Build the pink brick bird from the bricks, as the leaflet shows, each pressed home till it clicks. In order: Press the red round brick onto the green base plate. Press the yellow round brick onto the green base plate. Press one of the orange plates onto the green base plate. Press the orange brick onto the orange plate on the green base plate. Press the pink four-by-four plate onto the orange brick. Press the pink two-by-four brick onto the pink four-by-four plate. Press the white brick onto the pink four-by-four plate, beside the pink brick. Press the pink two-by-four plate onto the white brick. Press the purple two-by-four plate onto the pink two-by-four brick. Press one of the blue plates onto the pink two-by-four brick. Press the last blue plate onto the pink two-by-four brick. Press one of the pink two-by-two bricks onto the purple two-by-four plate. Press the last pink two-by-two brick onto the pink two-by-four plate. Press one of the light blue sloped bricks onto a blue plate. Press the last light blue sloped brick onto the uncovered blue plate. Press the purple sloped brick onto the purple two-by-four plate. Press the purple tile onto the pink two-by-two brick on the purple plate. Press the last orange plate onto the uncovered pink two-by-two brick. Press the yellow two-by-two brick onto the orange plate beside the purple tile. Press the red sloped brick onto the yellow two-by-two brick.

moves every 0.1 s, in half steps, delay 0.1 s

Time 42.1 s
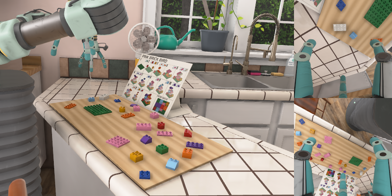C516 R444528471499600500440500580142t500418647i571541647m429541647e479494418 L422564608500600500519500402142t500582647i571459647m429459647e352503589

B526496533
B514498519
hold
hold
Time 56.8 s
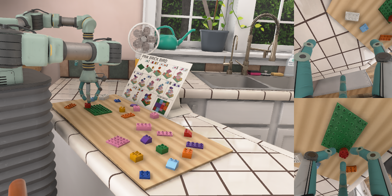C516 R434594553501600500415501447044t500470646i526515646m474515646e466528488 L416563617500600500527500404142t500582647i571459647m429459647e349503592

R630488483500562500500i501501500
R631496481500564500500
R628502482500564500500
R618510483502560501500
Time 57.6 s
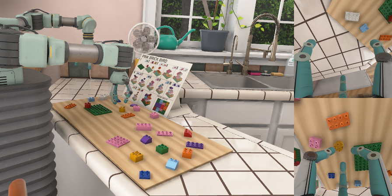C516 R471595549500600500400500507046t500469647i527516647m473516647e475531478 L416564617500600500527500404142t500582647i571459647m429459647e349503592

hold
hold
hold
hold
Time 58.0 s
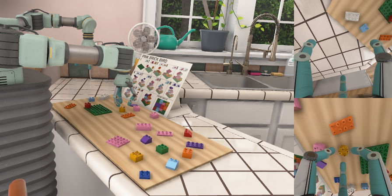C516 R473597548500600500401500510046t500469647i527516647m473516647e475531478 L416563617500600500527500404142t500582647i571459647m429459647e349503592

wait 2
R499514497
R499528497
R499538497
R499534497
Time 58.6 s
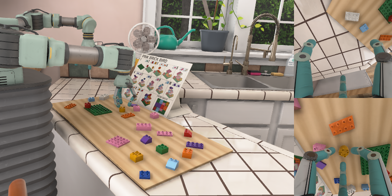C516 R473600548500600500401500510046t500469647i527516647m473516647e474534478 L416563617500600500527500404142t500582647i571459647m429459647e349503592

R499522497
hold
hold
hold
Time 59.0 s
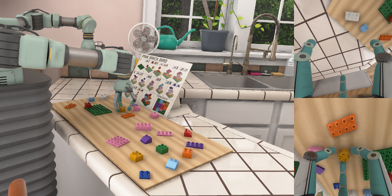C516 R473604549500600500401500510046t500469647i527516647m473516647e474536478 L416564617500600500527500404142t500582647i571459647m429459647e349503592

hold
Rt500508500i493496500m507496500
Rt500503499i497498499m504498499
Rt500510497i487492495m513492495
Rt500505500i496497500m504498500
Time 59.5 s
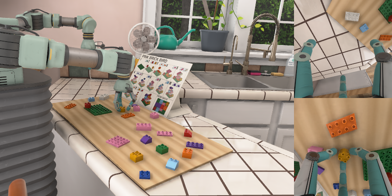C516 R473604549500600500401500510034t500474646i522513645m479512645e474536478 L416564617500600500527500404142t500582647i571459647m429459647e349503592

Rt500502501i498499501
Rt500501500i497499500m503499500
Rt500510495i485492492m515491492
Rt500518490i477486485m523487485
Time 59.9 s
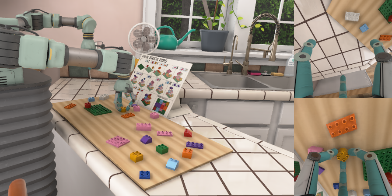C516 R473604549500600500401500510028t500477646i519511645m482510645e474536478 L416564617500600500527500404142t500582647i571459647m429459647e349503592

Rt500516492i479488487m520489488
hold
Rt500516492i479488487m521488488
Rt500517491i478487486m521488487
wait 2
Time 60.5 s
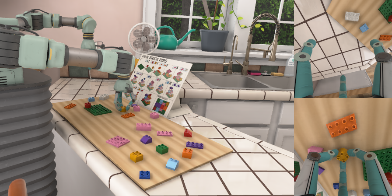C516 R473604549500600500401500510026t500478645i518511644m483510645e474536478 L416564617500600500527500404142t500582647i571459647m429459647e349503592

hold
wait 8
R488486493500488500500t500518491i477486485m522488487e499502502 Lt500492500i493504500m507504500
R476472490501470498500 Lt500488500i489506500m511506500
R451462484501442498500 Lt500489500i490506500m510506500
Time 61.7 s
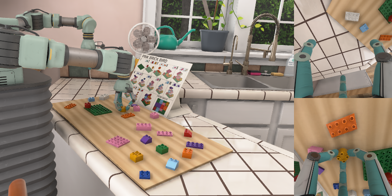C516 R473603548500600500400500508025t500479644i518511644m483510645e474535477 L416564617500600500527500404139t500577647i567461647m433461647e349503592

R433462480502418497500 Lt500491500i491505500m509505500
R418470476499404497500 Lt500494500i490506500m510506500
R420484475499404497500 Lt500495500i490506500m510506500
R437496480499422497500 Lt500495500i491505500m509506500
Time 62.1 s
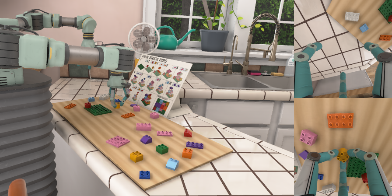C516 R462598546502600501407502465025t500479644i518511644m483510645e476531476 L416563617500600500527500404112t500566647i554469647m446469647e349503592

R455508485499446497500 Lt500493500i490506500m510506500
R477508491498470499500i477485484m522489488 Lt500492500i490506500m510506500
Lt500492500i490506499m510505499
Lt500492499i490506494m510506494
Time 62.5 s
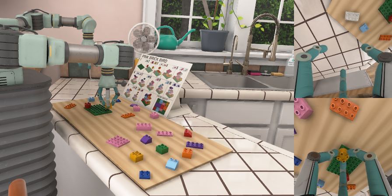C516 R455599544503600501422503438025t500479644i518510644m483510645e475530477 L416564617500600500527500404088t500557647i543475647m457476647e349503592

Lt500491500i490506490m511506490
Lt500491500i490506487m511506487
Lt500488495i496502494m504502494
Lt500488491i497502495m503502495
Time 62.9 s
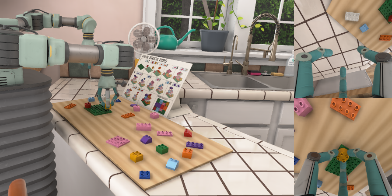C516 R455599544503600500422502437025t500479644i518510644m483510645e475530477 L416564617500600500527500404060t500547647i529483635m471483635e349503592

Lt500489488
Lt500491494i497502498m503502498
Lt500493500i491505496m508505496
Lt500502503i499500500m500499500
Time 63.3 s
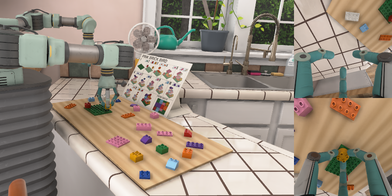C516 R455599544503600500422502437025t500479644i518510644m483510645e475530477 L416564617500600500527500404047t500532636i527485633m473485633e349503592

Lt500501497i502499500
Rm521489488 Lm496497502
hold
Lt500499498m499500500
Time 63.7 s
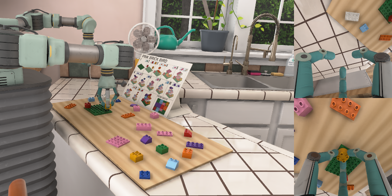C516 R455599544503600500422502437025t500479644i518510644m483510645e475530477 L416564617500600500527500404048t500532634i527485632m473484633e349503592

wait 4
R499506497502500504500
R499512497501502505500
R499514497501502505500
hold
